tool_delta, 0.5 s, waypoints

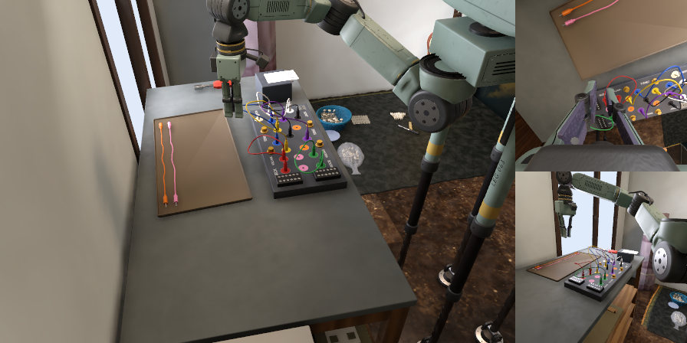R -82 497 864, -3 100 0, 15 0 99, 15. Base. Camera 728, -3 63 78, 100 5 0

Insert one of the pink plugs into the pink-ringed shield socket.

R611447606497498593500
